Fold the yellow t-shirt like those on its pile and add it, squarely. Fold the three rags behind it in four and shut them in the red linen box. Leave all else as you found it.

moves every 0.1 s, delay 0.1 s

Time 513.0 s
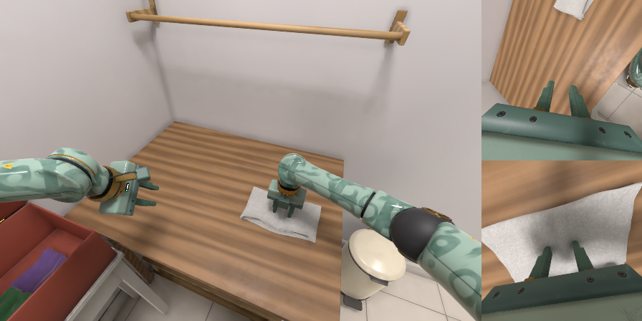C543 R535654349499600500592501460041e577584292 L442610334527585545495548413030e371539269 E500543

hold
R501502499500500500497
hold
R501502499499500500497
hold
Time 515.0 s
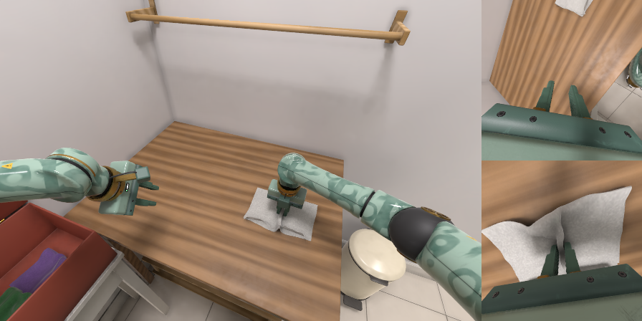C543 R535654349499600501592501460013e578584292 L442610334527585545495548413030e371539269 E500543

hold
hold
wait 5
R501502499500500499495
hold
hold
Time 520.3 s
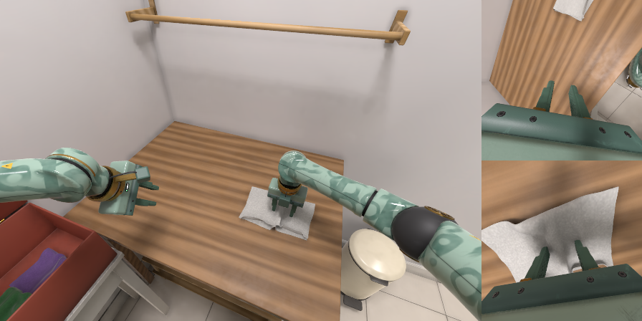C543 R535652349500600500592500461050e578583292 L442610334527585545495548413030e371539269 E500543

R498494501500500500524
R495489502
R493489503
R492494503
R491499503
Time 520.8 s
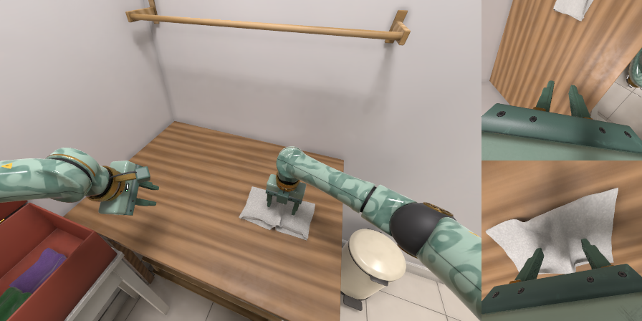C543 R533648350500600500592500461074e577581294 L442610334527585545495548413030e371539269 E500543

R490501503
R494501502
hold
R500500500
hold
R500501499
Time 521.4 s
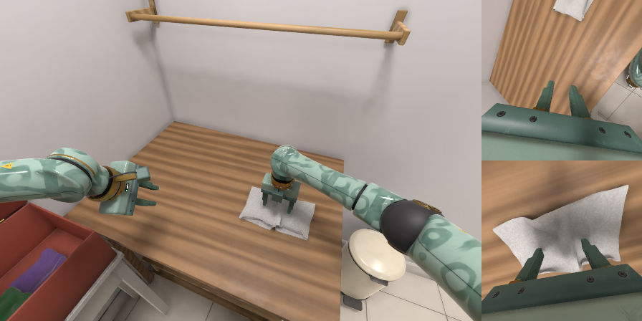C543 R530649351500600500592500461074e573581294 L442610334527585545495548413030e371539269 E500543

R500505499
R500510499
R500513500
R500512500
R500507499
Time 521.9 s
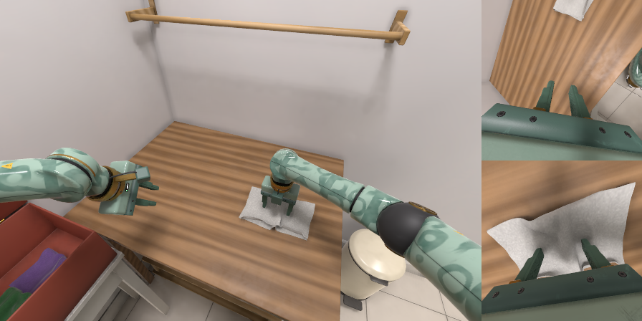C543 R530653351500600500592500461074e571583294 L442610334527585545495548413030e371539269 E500543

R500502499
hold
hold
R501502499500500500497
hold
R501502499500500499497
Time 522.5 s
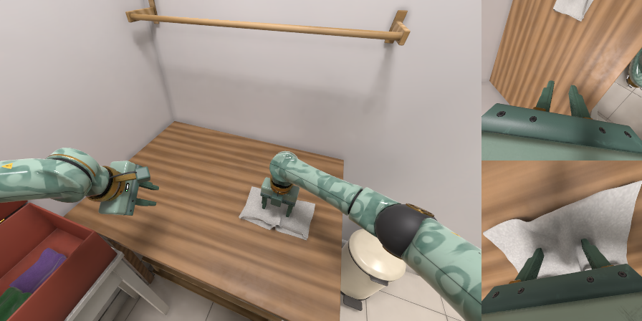C543 R530654351499600501592501461071e572583294 L442610334527585545495548413030e371539269 E500543

hold
R501502499499500499497
hold
R501502499500500500497
hold
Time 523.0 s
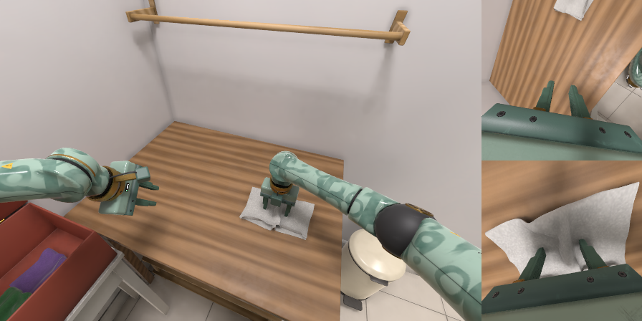C543 R530654351499600500592501461063e572583294 L442610334527585545495548413030e371539269 E500543

R501502499500500499497
R501502499499500499500
R501502499499500500497
hold
R501502499500500499497
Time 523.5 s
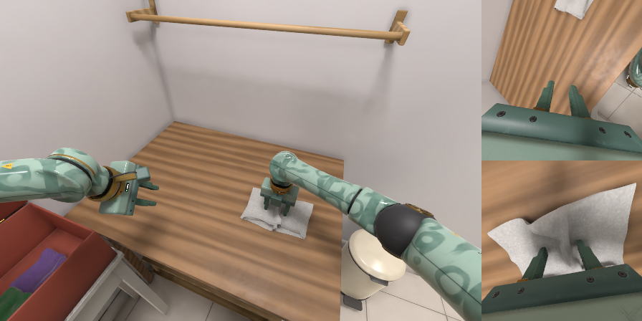C543 R530654351499600500592501461057e572583294 L442610334527585545495548413030e371539269 E500543

hold
R501502499500500499497
hold
R502502499499500500497
hold
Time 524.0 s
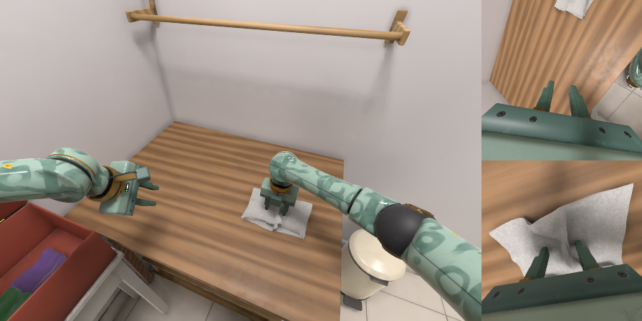C543 R530654351499600501592501461049e571583294 L442610334527585545495548413030e371539269 E500543

R501502499500500499497
hold
R502502499500500499497
hold
R502502499499500500497
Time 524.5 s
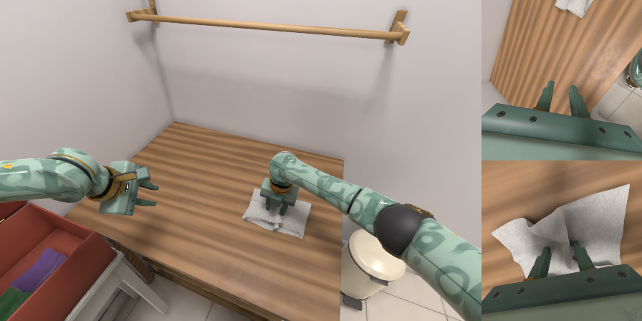C543 R530654351500600501592501461043e571583294 L442610334527585545495548413030e371539269 E500543

hold
R501502499500500499497
hold
R501502499500500500497
hold
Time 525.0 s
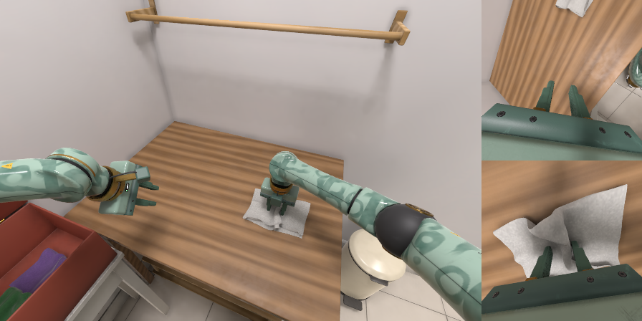C543 R530654351500600501592501461035e572583294 L442610334527585545495548413030e371539269 E500543

R501502499500500500497
hold
R501502499500501499497
hold
R501502500499500500497
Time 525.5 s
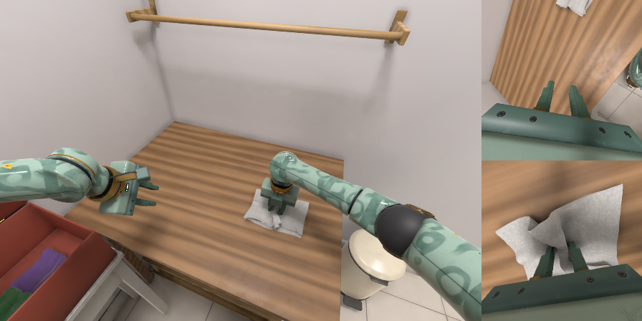C543 R530654351499600501592501460030e572583294 L442610334527585545495548413030e371539269 E500543

hold
R501502499500500500497
hold
R501502499500500499497
hold
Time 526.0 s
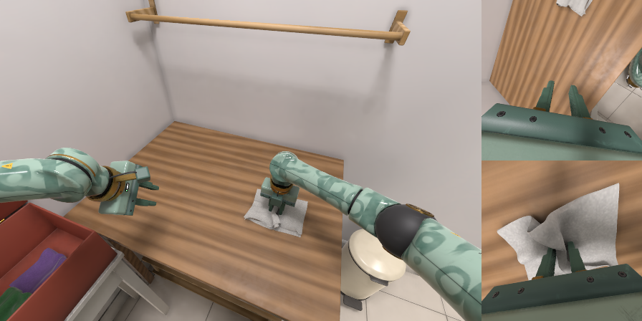C543 R530654351499600501592501460025e572583294 L442610334527585545495548413030e371539269 E500543

R501502500500500500497
hold
R501502499500500500497
hold
R501502499500500500497
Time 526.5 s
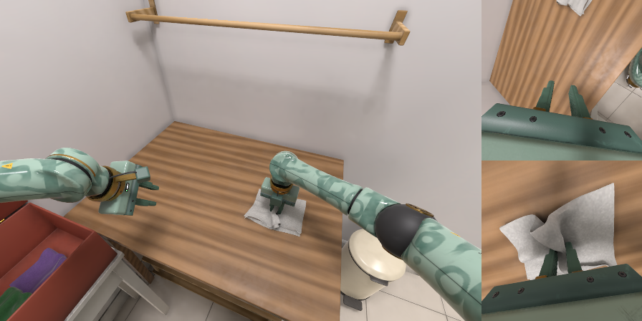C543 R530654351499600501592501461017e571583294 L442610334527585545495548413030e371539269 E500543

hold
R500502499500500500497
hold
R500502500500500500497
hold
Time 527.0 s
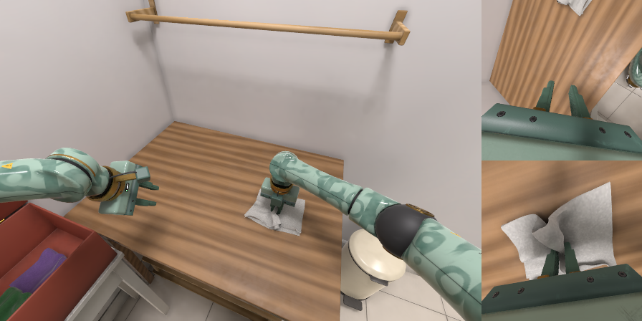C543 R530654351499600500592501460012e572583294 L442610334527585545495548413030e371539269 E500543

R501502499500500500497
hold
hold
hold
R501502499500500499497
